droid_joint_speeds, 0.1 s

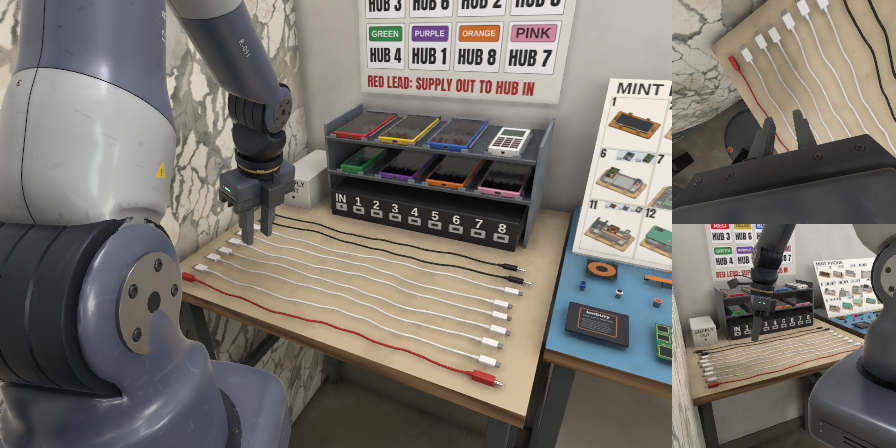R joints 7 36 105 22 35 -75, 462 -2 107, 12 20 -97, 77 -64 -4, 28. Torso joints 520. Base. Camera -161 -204 471, 87 10 -49, 7 -100 -7

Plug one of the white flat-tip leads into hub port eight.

[-0.41, 0.40, -0.40, 0.16, -0.07, -0.16, 0.75, 0.000, 0.000, 0.000, 0.00]
